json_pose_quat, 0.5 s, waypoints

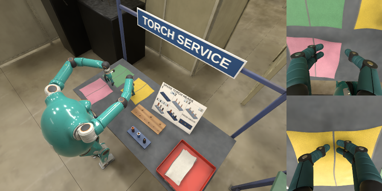R 585 -21 874, -1 1 -100, 5 100 1, 16, tips 0 -20 145, 12 14 146, -12 12 147. L 496 184 957, 0 0 -100, -1 -100 0, 55, tips 0 37 146, 12 -35 147, -12 -35 147. Base. Camera -1 -768 2166, 42 40 -82, 70 -72 0
{"right": {"position": [0.585, -0.021, 0.874], "rotation": [0.004, -0.026, -1.000, -0.005], "gripper": 0.016, "thumb": [0.000, -0.020, 0.145], "index": [0.012, 0.014, 0.146], "middle": [-0.012, 0.012, 0.147]}, "left": {"position": [0.496, 0.184, 0.957], "rotation": [0.001, 1.000, -0.006, -0.002], "gripper": 0.055, "thumb": [0.000, 0.037, 0.146], "index": [0.012, -0.035, 0.147], "middle": [-0.012, -0.035, 0.147]}, "base": [0.000, 0.000, 0.000]}

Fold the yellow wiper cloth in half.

{"right": {"position": [0.585, -0.022, 0.874], "rotation": [-0.002, -0.023, -1.000, -0.008], "gripper": 0.050, "thumb": [0.000, -0.034, 0.145], "index": [0.012, 0.033, 0.146], "middle": [-0.012, 0.033, 0.146]}, "left": {"position": [0.495, 0.183, 0.957], "rotation": [0.005, 1.000, -0.006, -0.003]}}
